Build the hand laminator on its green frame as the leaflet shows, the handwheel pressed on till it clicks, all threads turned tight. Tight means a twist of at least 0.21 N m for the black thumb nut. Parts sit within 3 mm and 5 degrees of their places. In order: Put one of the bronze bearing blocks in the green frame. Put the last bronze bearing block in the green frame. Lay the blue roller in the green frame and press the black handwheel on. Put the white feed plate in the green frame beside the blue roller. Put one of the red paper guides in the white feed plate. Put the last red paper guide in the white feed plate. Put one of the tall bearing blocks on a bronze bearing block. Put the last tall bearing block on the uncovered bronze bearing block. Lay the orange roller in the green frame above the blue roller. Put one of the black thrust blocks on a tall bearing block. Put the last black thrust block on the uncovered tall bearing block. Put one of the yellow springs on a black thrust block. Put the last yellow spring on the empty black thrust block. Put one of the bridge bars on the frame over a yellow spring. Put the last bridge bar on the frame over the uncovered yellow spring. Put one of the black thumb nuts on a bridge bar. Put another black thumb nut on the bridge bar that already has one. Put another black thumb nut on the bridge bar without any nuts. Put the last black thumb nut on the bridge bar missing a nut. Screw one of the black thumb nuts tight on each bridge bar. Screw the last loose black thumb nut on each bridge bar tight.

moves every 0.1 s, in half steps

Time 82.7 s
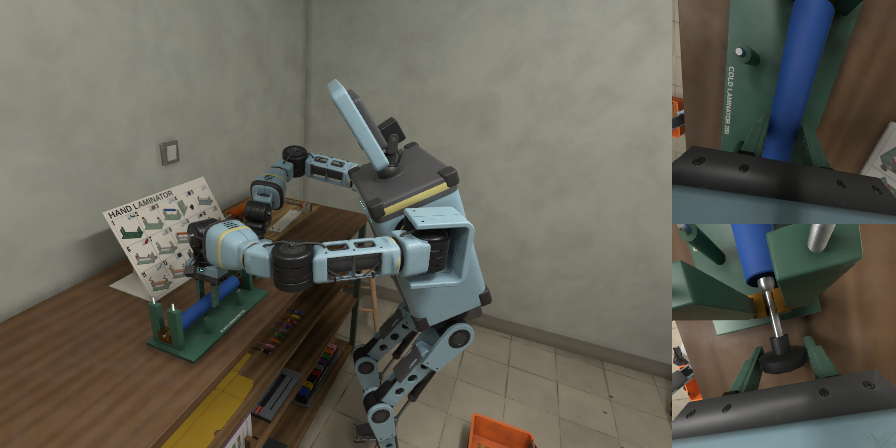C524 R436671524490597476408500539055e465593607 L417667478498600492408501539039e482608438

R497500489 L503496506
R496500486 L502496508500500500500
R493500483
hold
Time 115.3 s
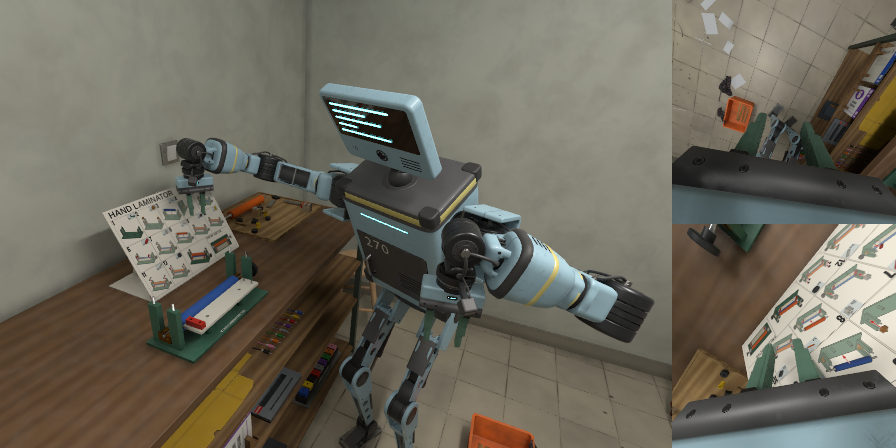C524 R388628554500600500413500451027e439600601 L559625400500600500403500526048e632596394

R508498626500522500500
R514500627500522500500
R519500627500522500500
R526504627502520501500
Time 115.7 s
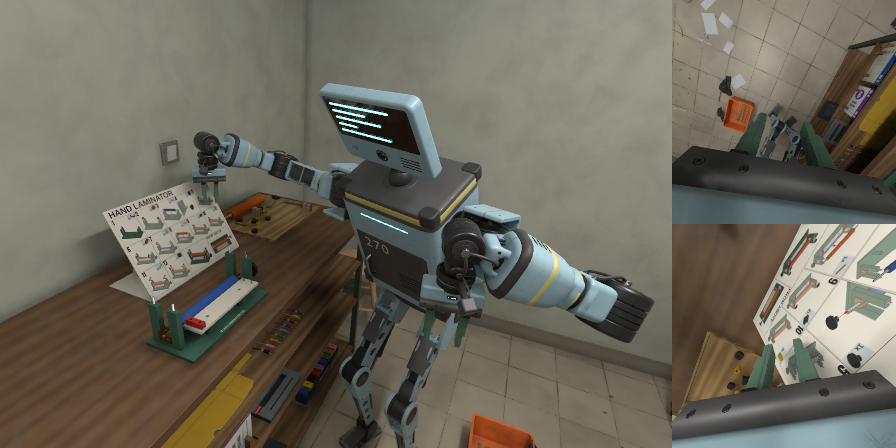C524 R391628578500600500407500464027e451602617 L559625400500600500403500526048e632596394

R530512622503520499500e562518562
R534530615501520498500e568514559
R537548610500518500500e581498561
R539560606500518500500e587480557
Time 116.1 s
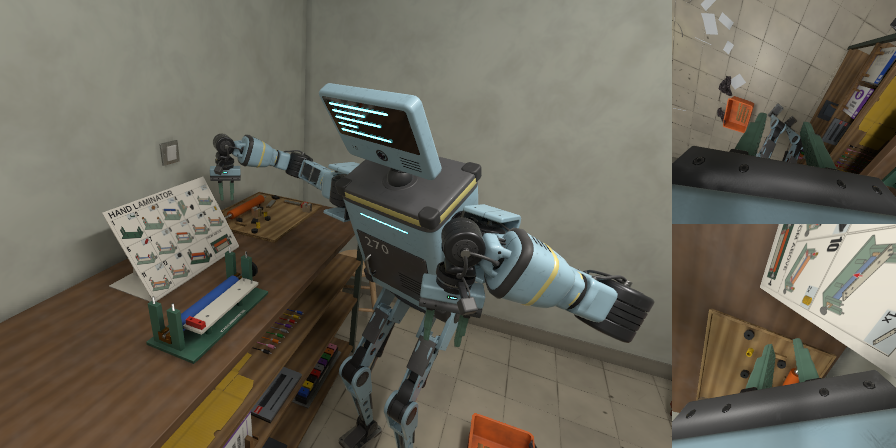C524 R400636606500600500402500480027e467604631 L559625400500600500403500526048e632596394

R539566602500516500500e579486547
R537570597500516500500e573498537
R535574591500516500500e562504528
R533568579500514500500e552510521
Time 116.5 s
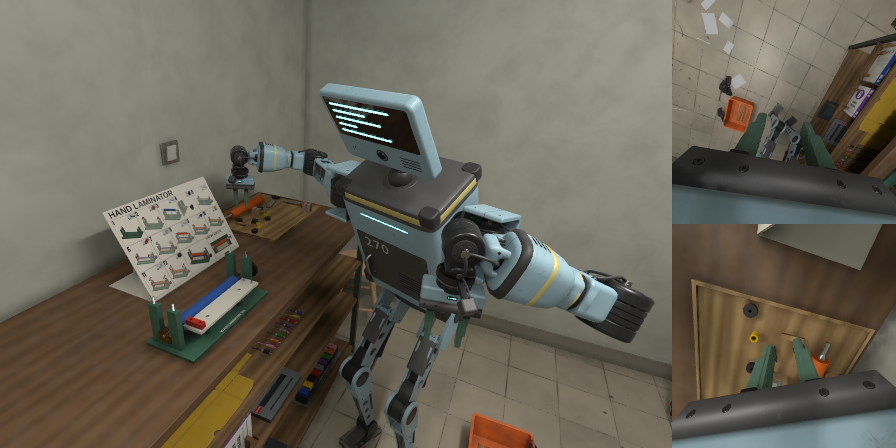C524 R408652626500600500400500491027e482602639 L559625400500600500403500526048e632596394

R527556564502510501500e542510515
R519542546502506501500
R512526529500504500500
R507512513
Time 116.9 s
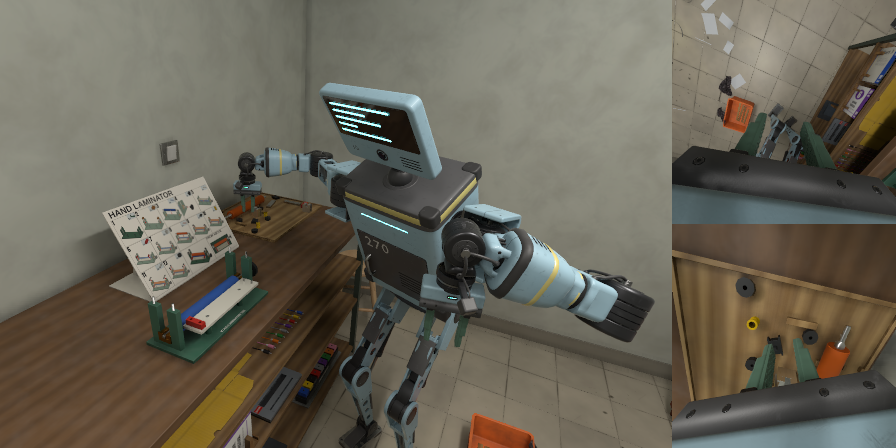C524 R412660635500600500400500496027e489604641 L559625400500600500403500526048e632596394

R503504504
R500500500
hold
B500500499
B498499491
B496496476
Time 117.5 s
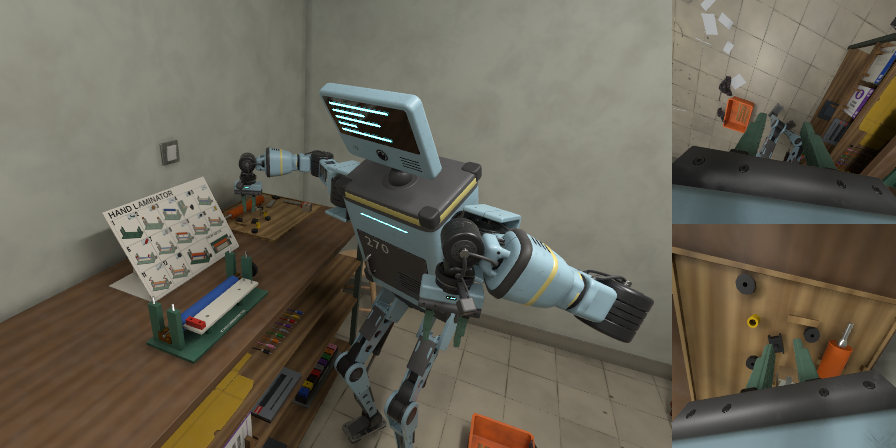C524 R413660637500600500400500497027e490604642 L558625401500600500404500527048e631596394

B493494460
B490492446
B488491437
B488490433
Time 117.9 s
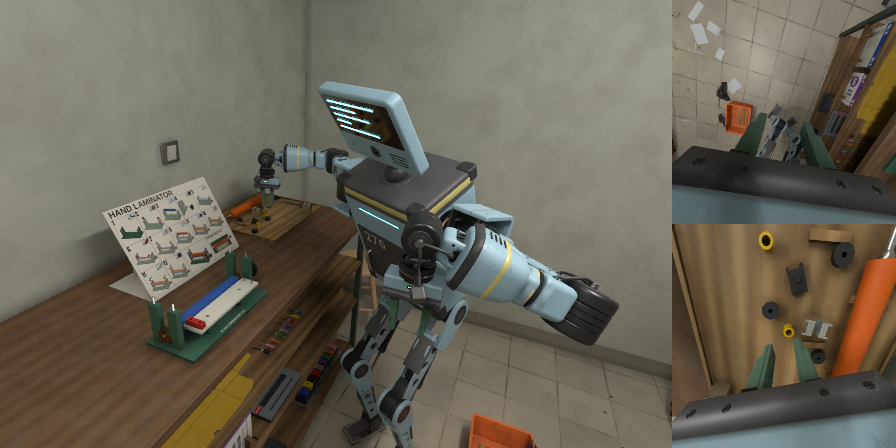C524 R432660664500600500401500512027e509604657 L540625409500600500409500541048e611596391

B488491433
B489491439
B491493449
B494495464
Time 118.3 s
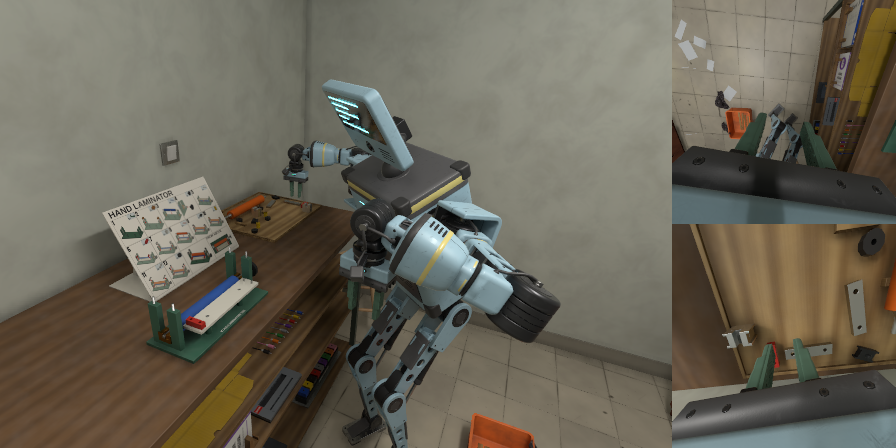C524 R460660692500600500405500530027e535604672 L520625422500600500418500557048e586596391

B497497480
hold
hold
hold
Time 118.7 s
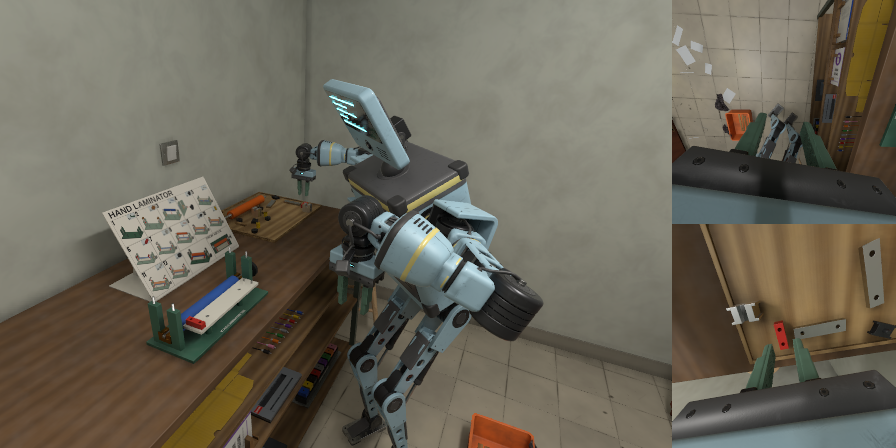C524 R466660697500600500406500533027e540604674 L516625424500600500420500560048e582596392

hold
hold
hold
hold
R504512502500500500494
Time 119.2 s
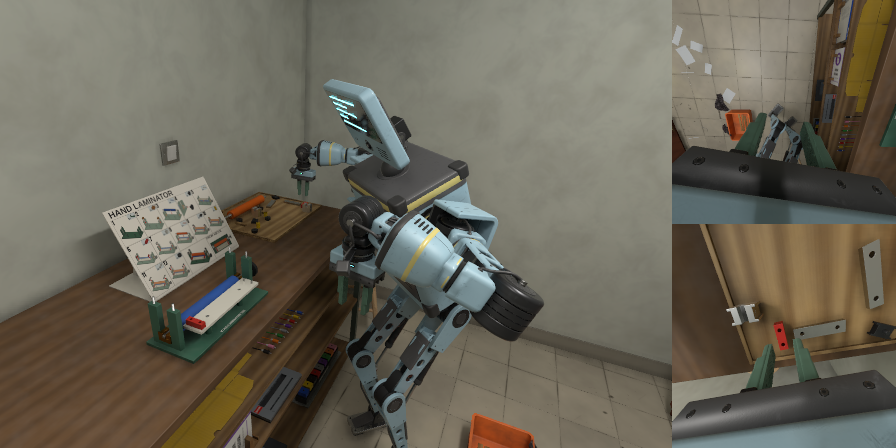C524 R466660697500600500406500533027e540604674 L516625424500600500420500560048e582596392

R509524505500502500500
R509538505
R507546504
R504544502
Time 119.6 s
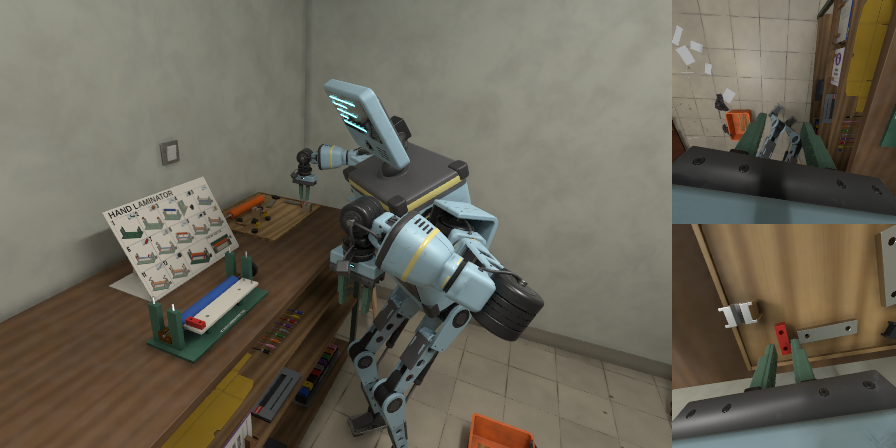C524 R468667698500600500406500534021e540605674 L516625424500600500420500560048e582596392

R502536501e500516500
R498526499e496514500
R500520500
hold
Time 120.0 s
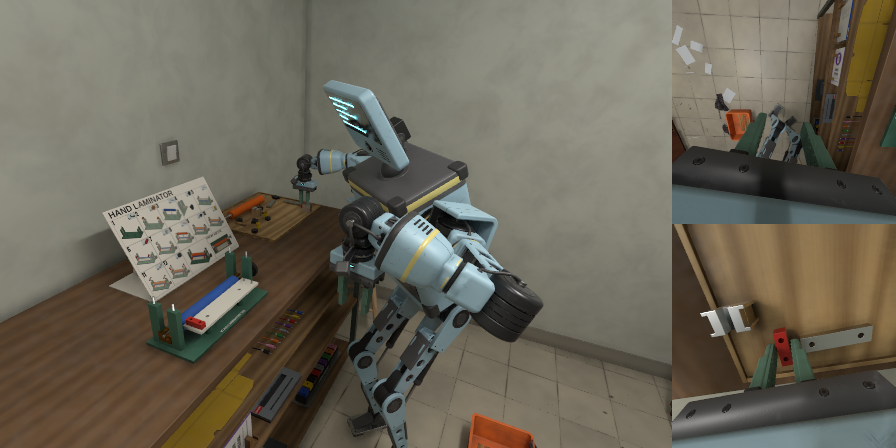C524 R468674698500600500406500534021e540607674 L516625425500600500420500560048e582597392

R500502500
hold
hold
R500500500500500500479
hold
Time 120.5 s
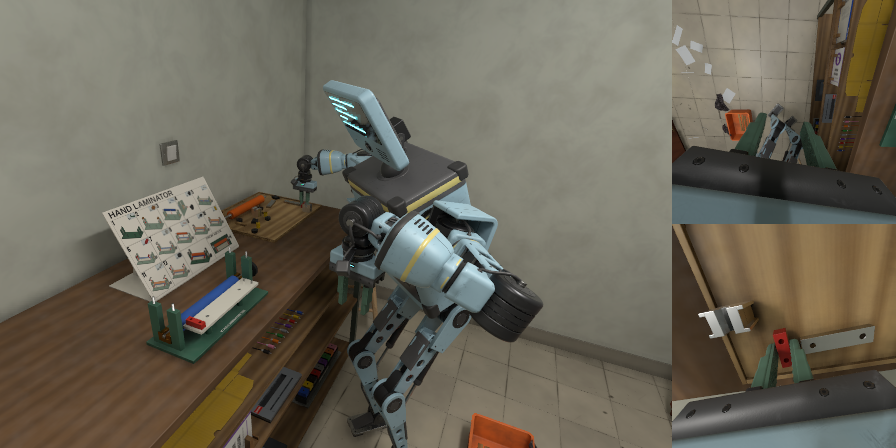C524 R468674698500600500406500534015e540607674 L516625424500600500420500560048e582597392

hold
hold
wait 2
R500482500
R497464496
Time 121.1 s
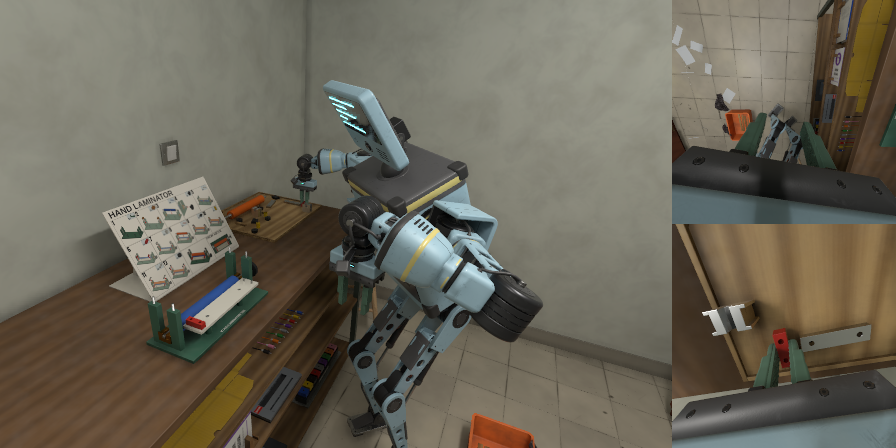C524 R468672698500600500406500534015e540607674 L516625425500600500420500560048e582597392

R490448481500496500500
R475442462500492500500e490490502
R454450433500484500500e471496503
R437464405498478499500e453496502
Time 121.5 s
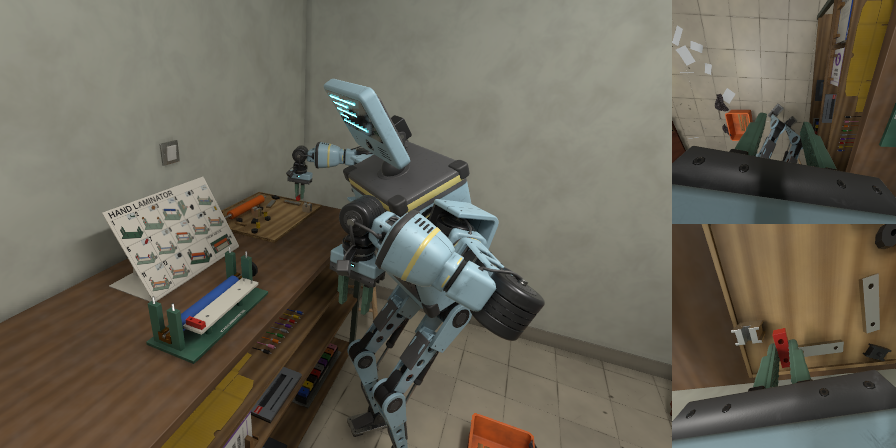C524 R460661687500600500403499525015e538604674 L516625424500600500420500560048e582596392

R433474392498476499500e445496501
R434476390500476500500e437498499
R437476388500474500500e430500495
R438476386498474499500e423500491
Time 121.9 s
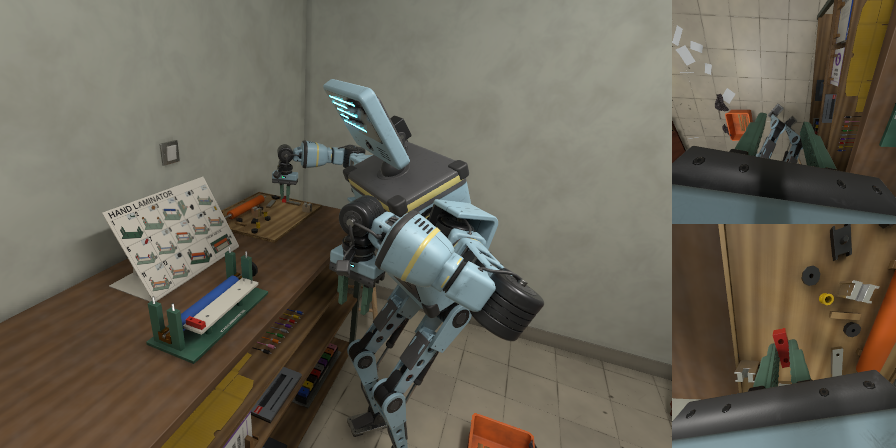C524 R446655663500600501400500507015e524604674 L516625425500600500420500560048e582596392

R444480384498474499500
R445476382499474502500
R452478382500472500500
R455478379500472500500
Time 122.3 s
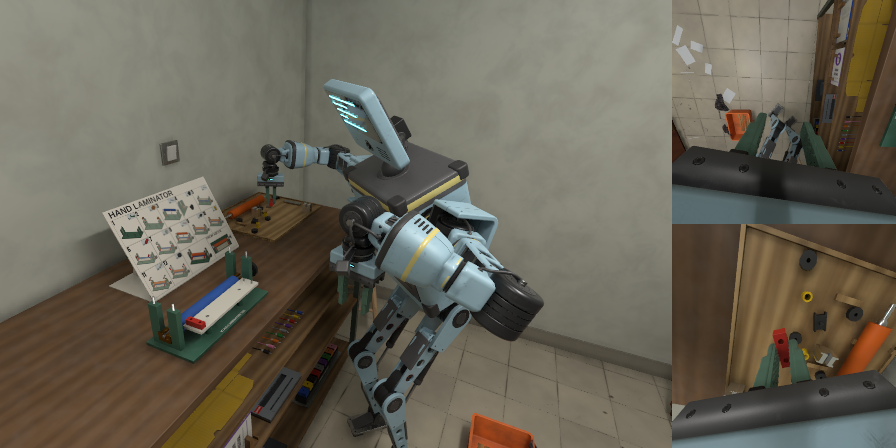C524 R434650638500600501401500486015e506603670 L516625424500600500420500560048e582596392

R461478377498472499500
R466478376497474501500
R472478374499472502500
R474480373500472500500
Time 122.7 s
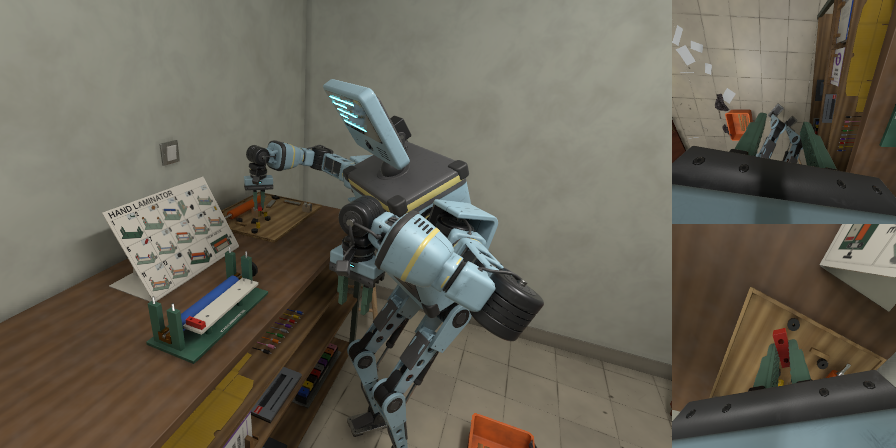C524 R428646615500600500405500469015e488603662 L516625425500600500420500560048e582596392

R481482374500472500500e417492438
R486482373500472500500e423488432
R491480371499472502500e427486425
R497482369498472499500
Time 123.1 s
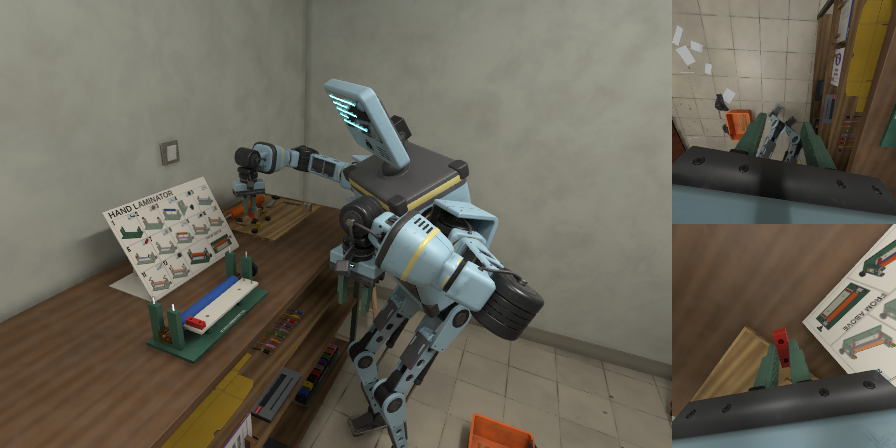C524 R424641584499600500415500447015e470601647 L516625424500600500420500560048e582596392

R500482371498472499500
R507484372500474500500
R512484371499474502500
R516486371497472501500e457484405
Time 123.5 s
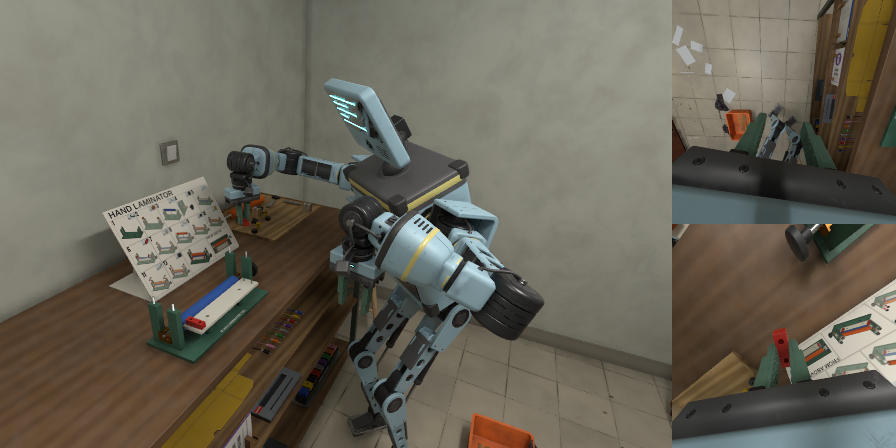C524 R425638556500600500427500431015e457600627 L516625424500600500420500560048e582596392

R522486373498472499500
R526488374500474500500
R531490374500474500500
R534490376499474502500
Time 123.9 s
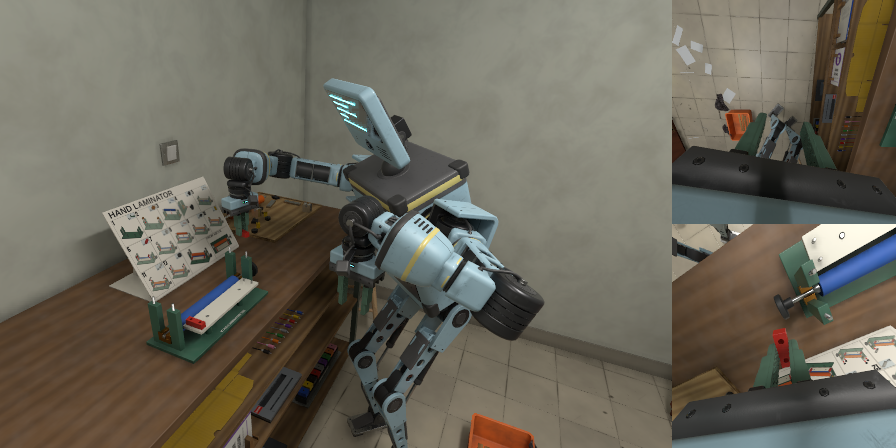C524 R431635528500600500443500418015e450597604 L516625424500600500420500560048e582596392

R538490377499474502500
R540492381498476499500
R537496395498478499500
R530498414499482502500
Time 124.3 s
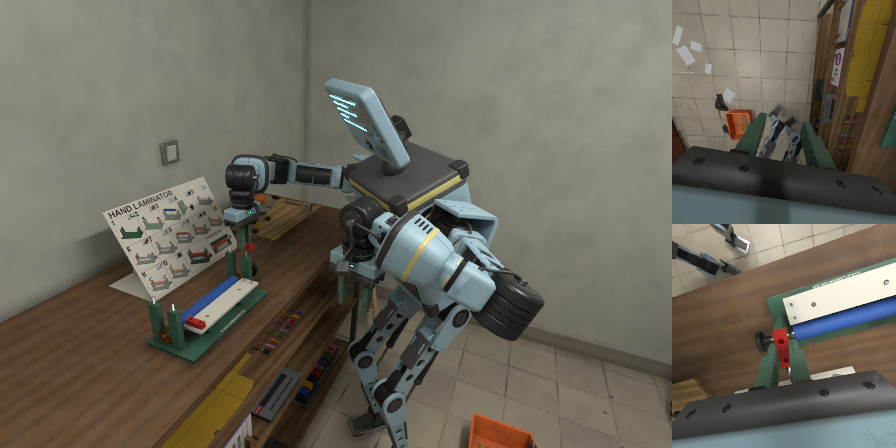C524 R438634504500600500458500409015e450595581 L516625424500600500420500560048e582596392

R519504442499488502500
R512510465500492500500e507496470
R506510485
hold
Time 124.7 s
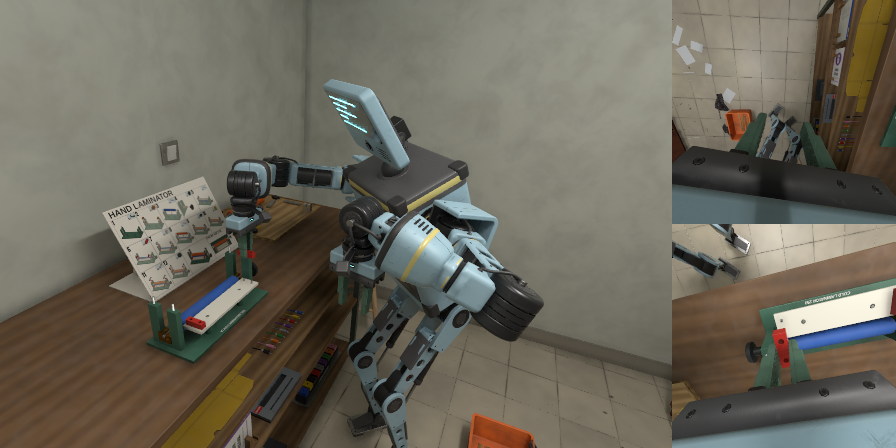C524 R441635497500600500462500407015e451594572 L516625424500600500420500560048e582596392

hold
hold
R498514504
R497528505499500502500
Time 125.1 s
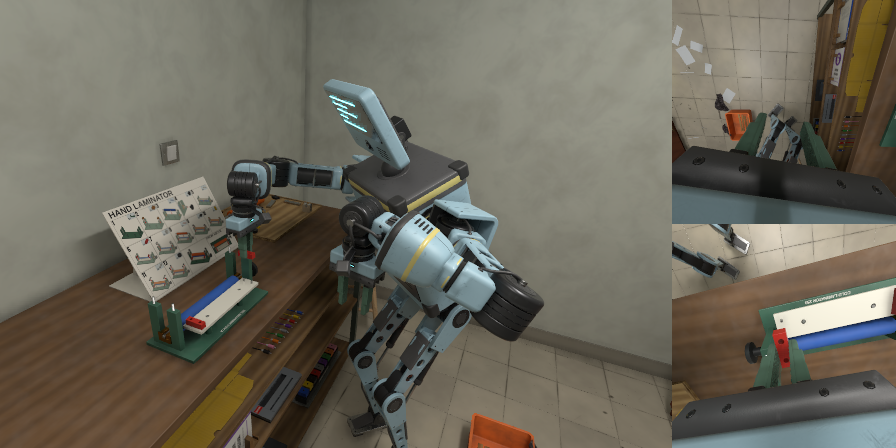C524 R440637498500600500462500407015e451595573 L516625424500600500420500560048e582596392

R497546505
R500558504
R500564500
R500560500
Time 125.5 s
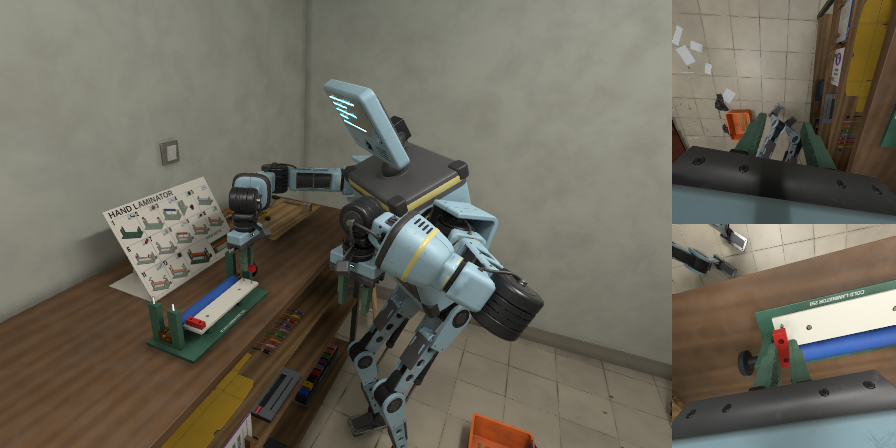C524 R440649498499600500462499407015e450601574 L516625424500600500420500560048e582596392

R500548500
R500532500
R500516500
hold
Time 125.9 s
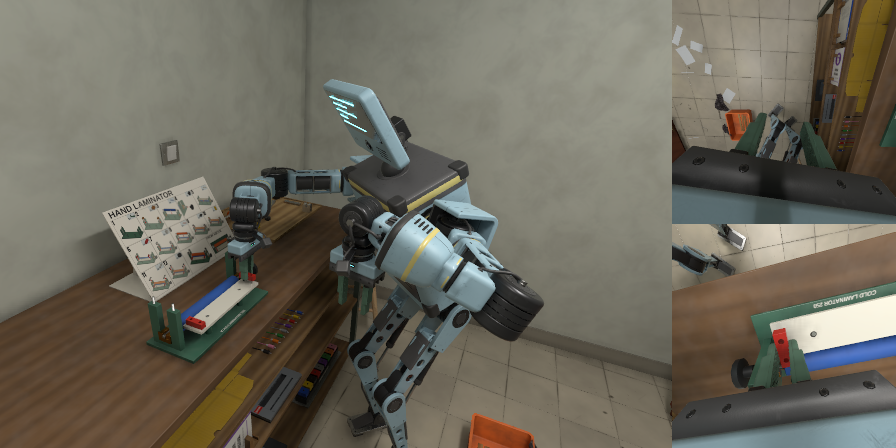C524 R440655498499600500462499407015e450605575 L516625424500600500420500560048e582596392

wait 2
R500502500
R500506500
R500510500502498501500
R500510500
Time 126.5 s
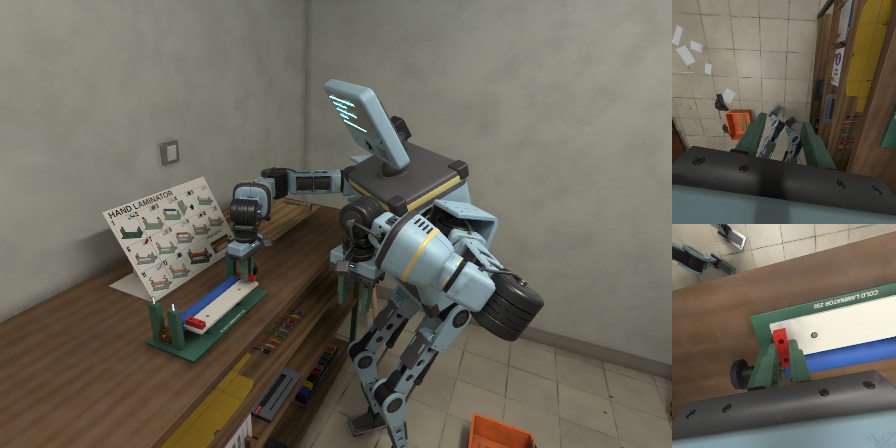C524 R440656498499600500463500407015e450605574 L516625424500600500420500560048e582596392

R500512500500500500500
R500510500
R499506502
hold
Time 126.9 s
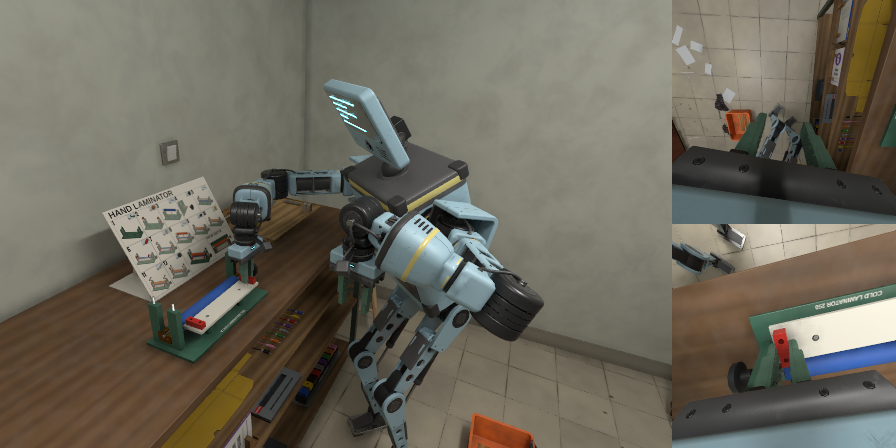C524 R440658498499600500463500407015e450606575 L516625424500600500420500560048e582596392

hold
R500500500
R500500500500500500510
R500500500500500500506
hold
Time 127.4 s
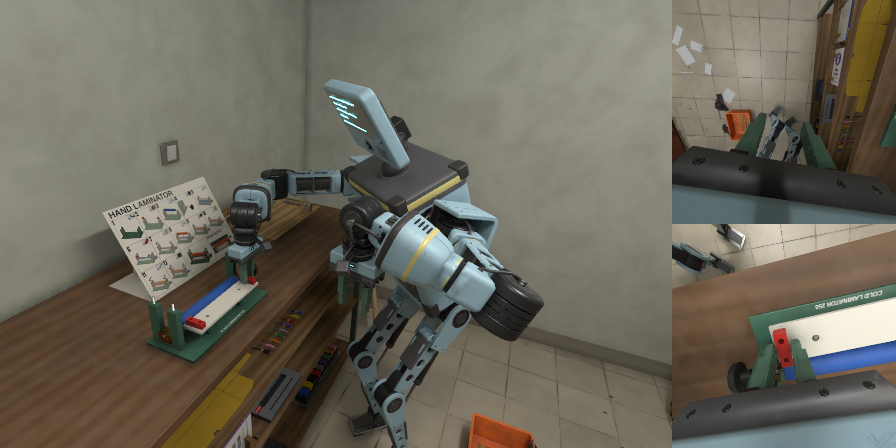C524 R440658498499600500463500407021e450606575 L516625424500600500420500560048e582596392

hold
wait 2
R500482500
R500462500
R500434500
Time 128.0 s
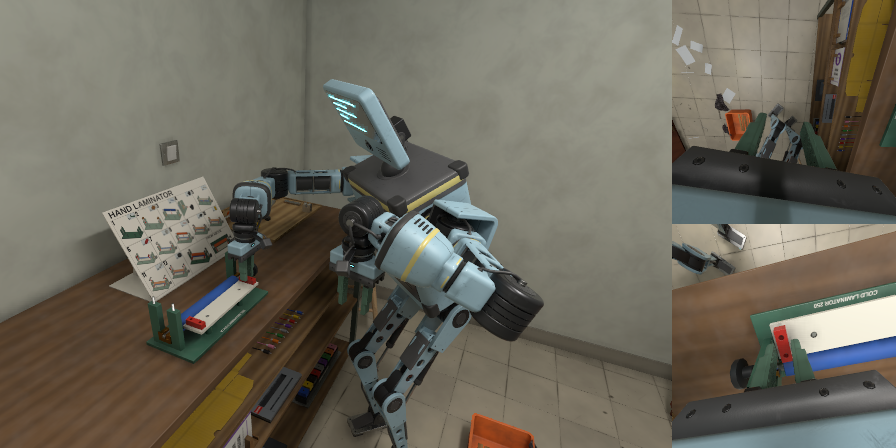C524 R440655498499600500463499407021e450604574 L516625424500600500420500560048e582596392

R500414504500500500521
R496404525
R490414553
R484450591500502500500
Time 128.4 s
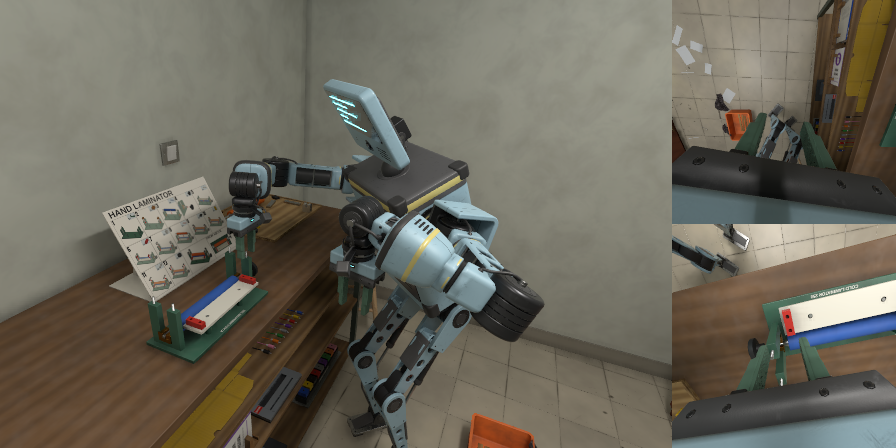C524 R439636504498600500463499407042e450595579 L516625424500600500420500560048e582596392

R479488620501504498500
R477508633501504498500
R477512633500504500500e510510627
R478516631e520508621
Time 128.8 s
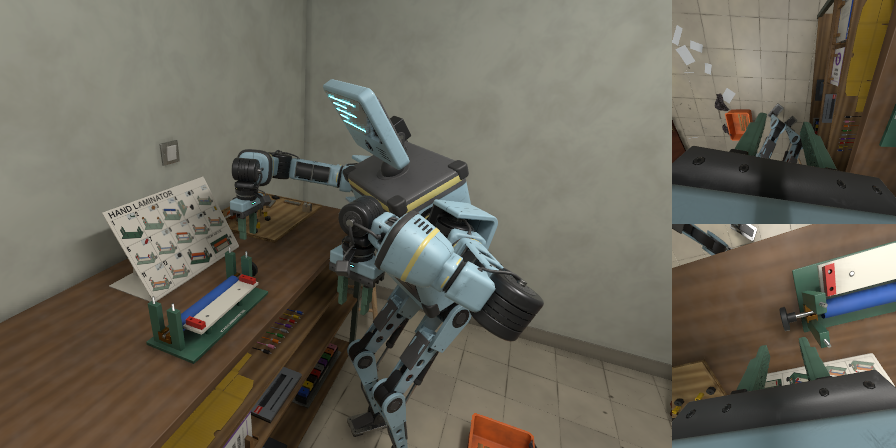C524 R435635531498600500460499408042e450597605 L516625425500600500420500560048e582596392

R479518629501502498500
R478520631501504498500
R478520631
R476520630502504501500
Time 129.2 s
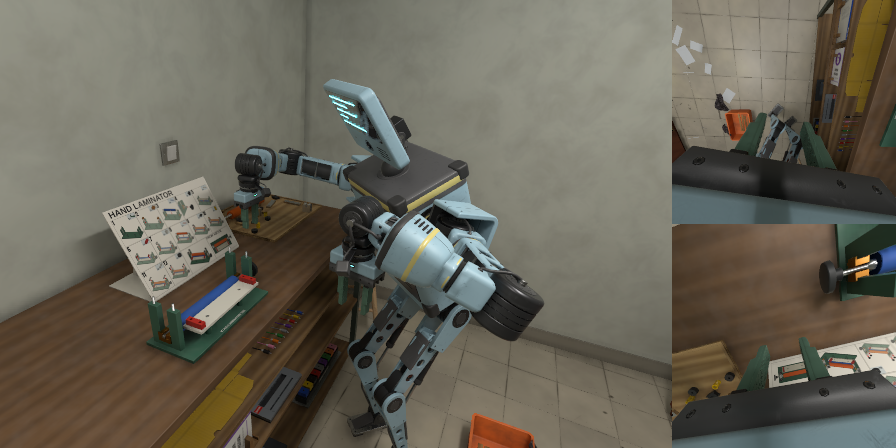C524 R431639559499600499458499409042e458600630 L516625424500600500420500560048e582596392

R477522628
R479522629501504498500
R478524631501504498500
R476526630
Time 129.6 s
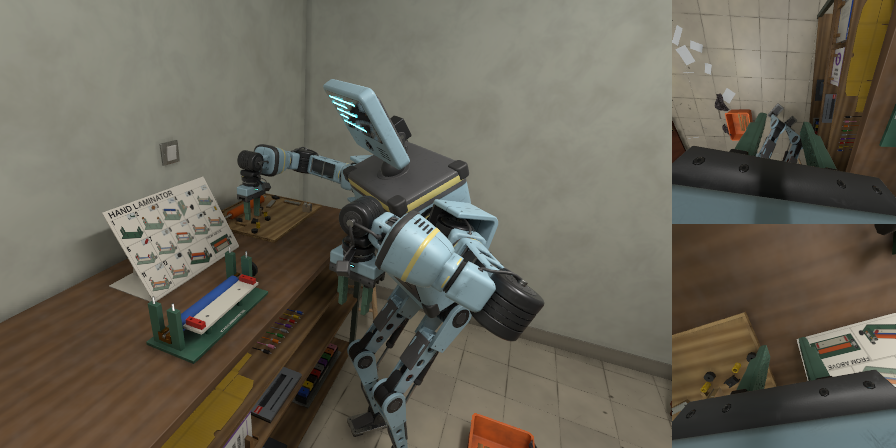C524 R427644587500600500456500410042e472603649 L516625424500600500420500560048e582596392

R477526628502502501500
R479526629502504501500
R479526629500504500500
R477528628500504500500
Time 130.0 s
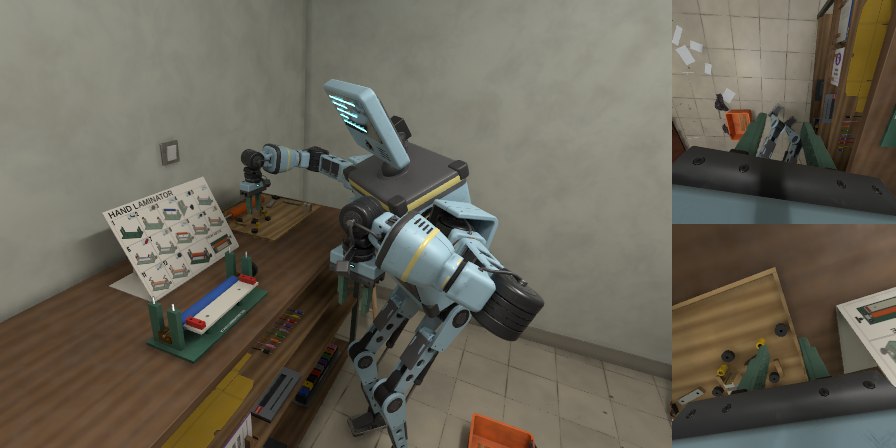C524 R422650615500600500454499411042e485604660 L516625424500600500420500560048e582596392

R477530628
R479530629503504499500
R479530625
R480528610502502501500
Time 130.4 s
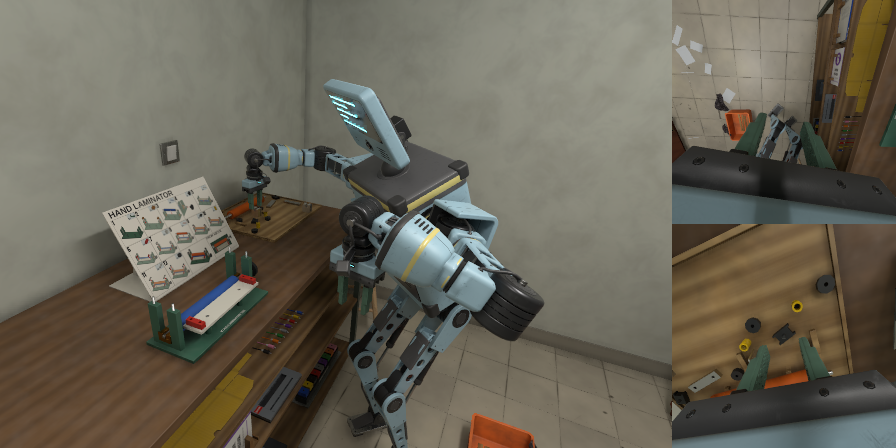C524 R418656643500600500451500413042e492604664 L516625424500600500420500560048e582596392

R485522592502502501500
R488516566500502500500
R492510541
R497506519
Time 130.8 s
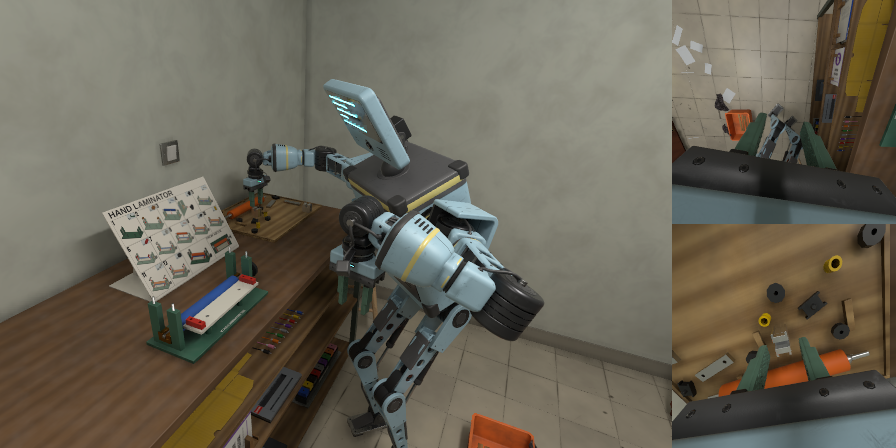C524 R416660658500600499450500413042e492604664 L516625425500600500420500560048e582596392

R499502506
hold
hold
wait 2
R499500497
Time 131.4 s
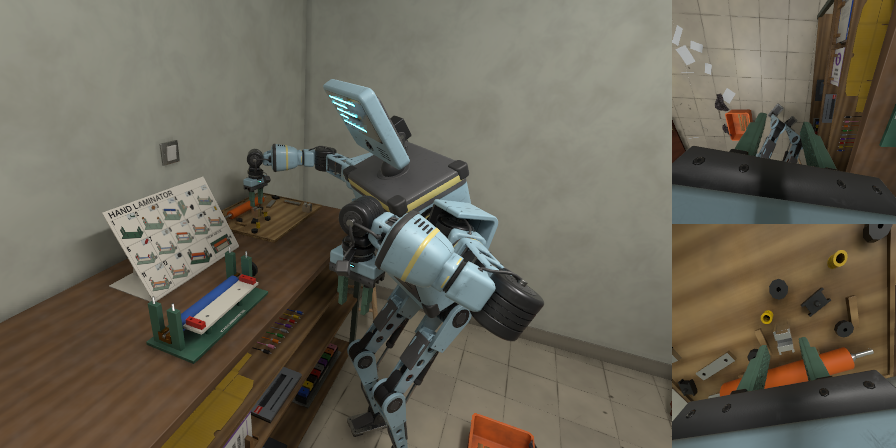C524 R416661659500600500450500413042e492604664 L516625424500600500420500560048e582596392

hold
hold
hold
R500512500500500500494
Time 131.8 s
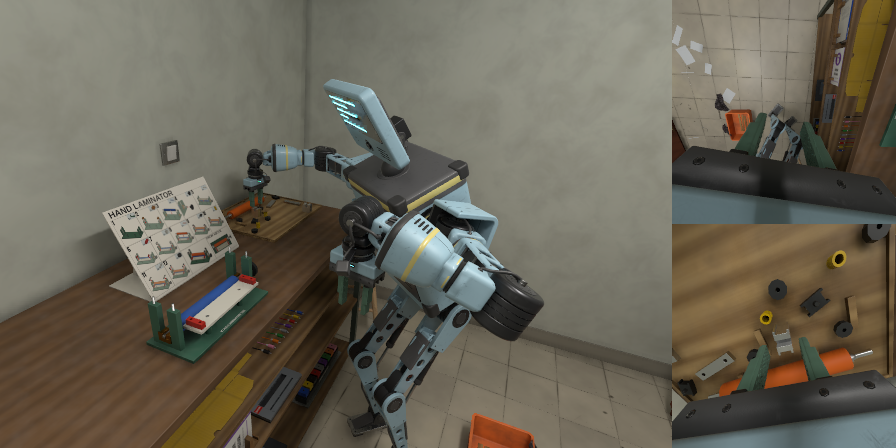C524 R415661659500600500450500413042e492604664 L516625424500600500420500560048e582596392

R497526501
R499534502
R499534502
R500528500
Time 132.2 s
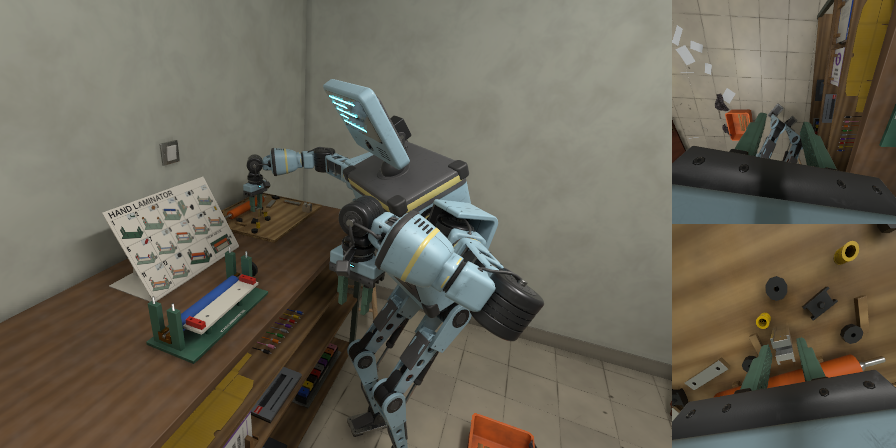C524 R415668659500600500450500413036e492605664 L516625424500600500420500560048e582596392

R500520500
R500512500
R500504500
hold
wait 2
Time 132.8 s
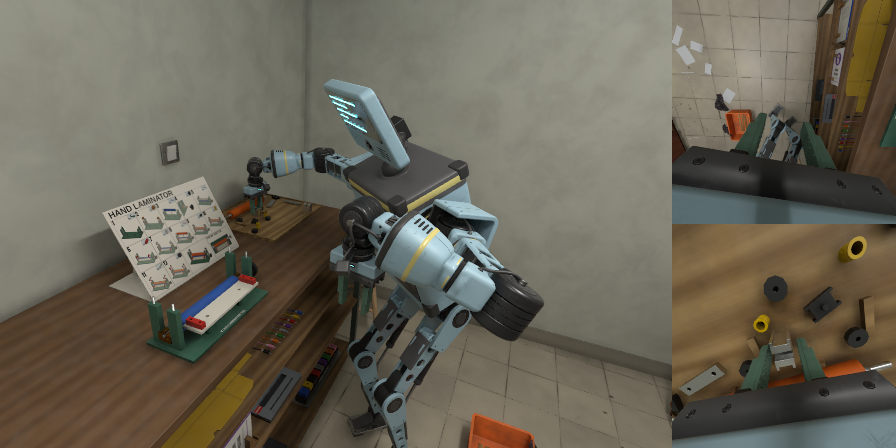C524 R415670659500600500450500413036e491605664 L516625424500600500420500560048e582596392

R500500500502502501464
hold
R500500500500500500500
hold
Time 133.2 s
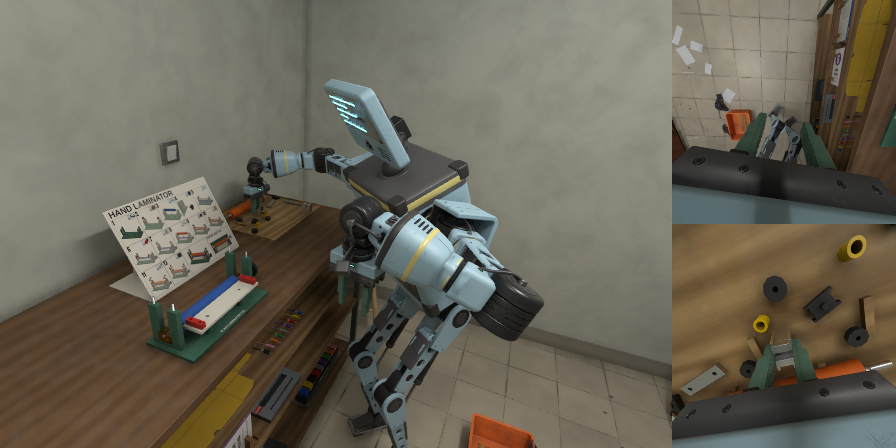C524 R415670659500600500450500414023e492605664 L516625424500600500420500560048e582596392

hold
hold
R500482500
R499464497
R501444480
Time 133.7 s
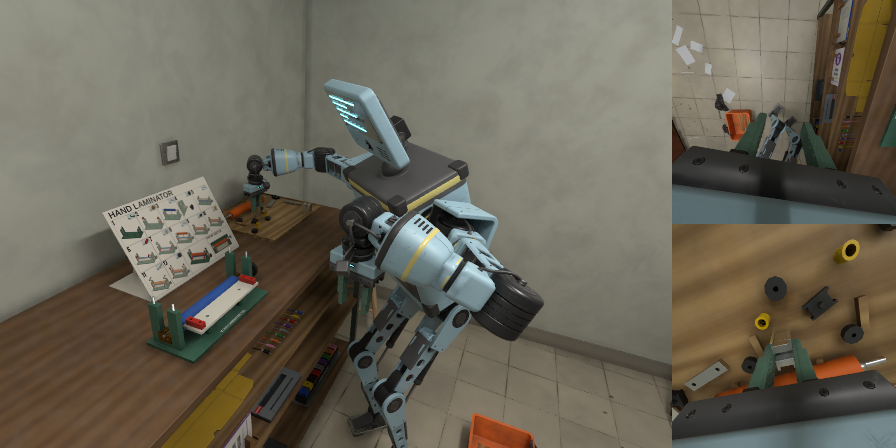C524 R415666659500600500450500414023e492605664 L516625425500600500420500560048e582596392

R506436455500498500500
R510444426
R512458405500498500500
R512468396498496499500
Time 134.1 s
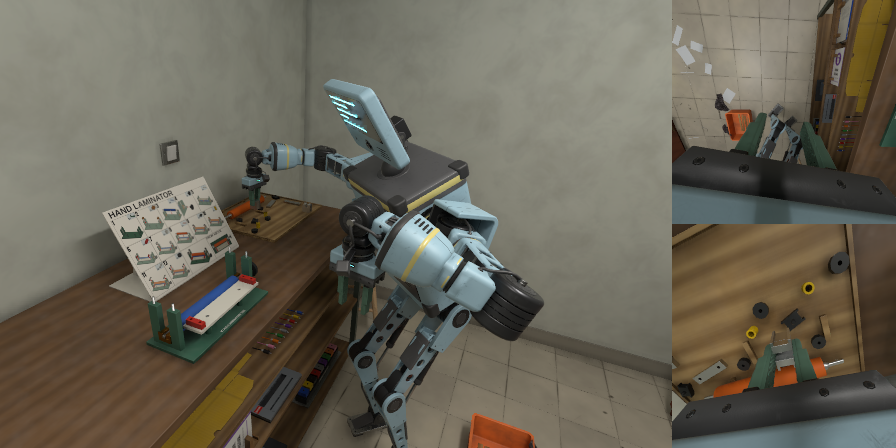C524 R417655644499600501451500413023e491604664 L516625424500600500420500560048e582596392

R511470393
R512472391498498499500
R512472391500498500500
R514474392500496500500
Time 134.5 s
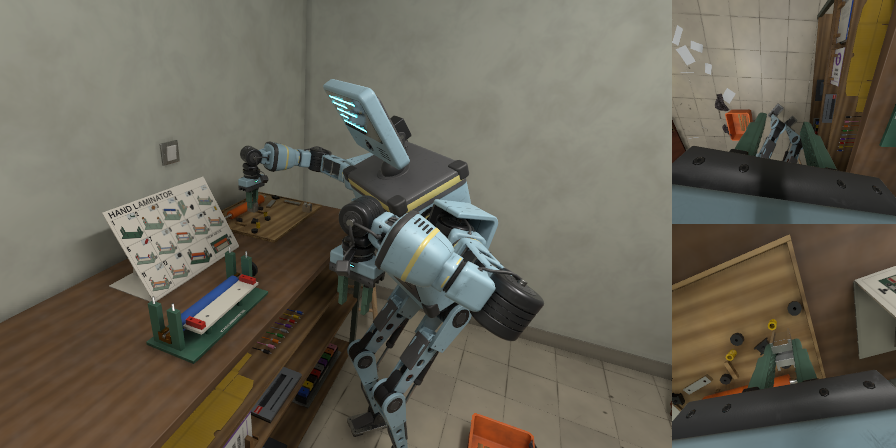C524 R419648621499600501453500412023e485605660 L516625425500600500420500560048e582596392

R512474391e456498468
R512476391498498499500
R512474391498496499500
R514476392
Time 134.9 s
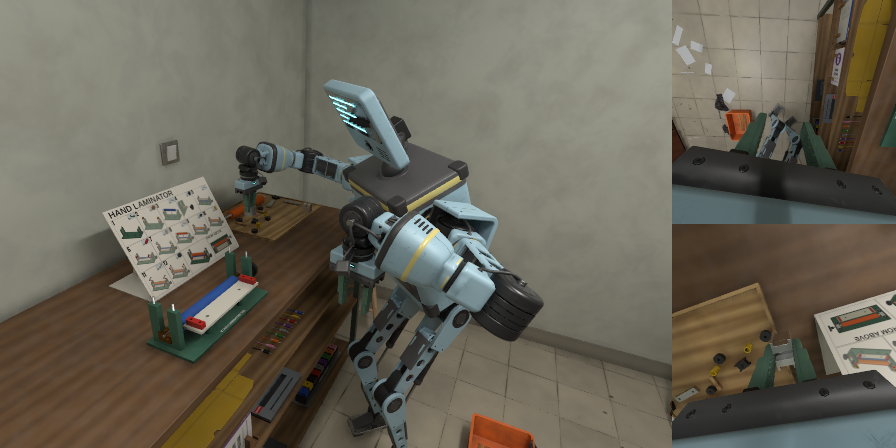C524 R422643598499600500455500411023e474605651 L516625425500600500420500560048e582596392

R514478392
R512478391498498499500
R512478391498496499500
R512480391500496500500e452490425
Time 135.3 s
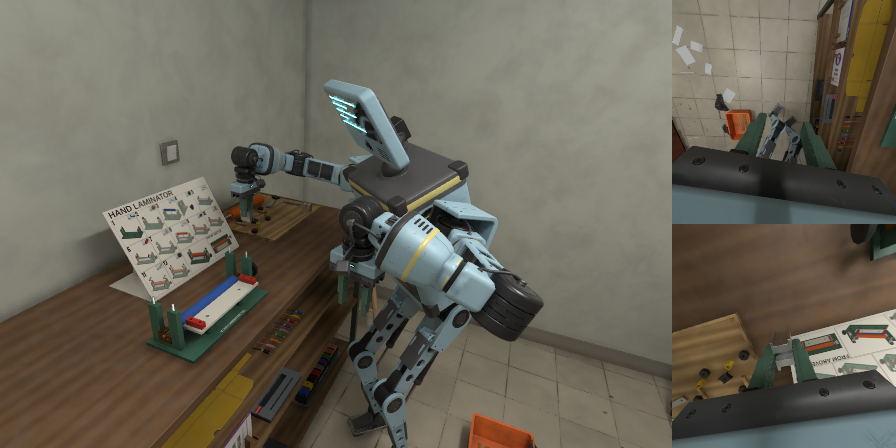C524 R424638574500600500457500410023e463605638 L516625424500600500420500560048e582596392

R515482390500496500500e456476420
R515480390e462470419
R512482391500498500500e466472414
R512486391500496500500e472470413
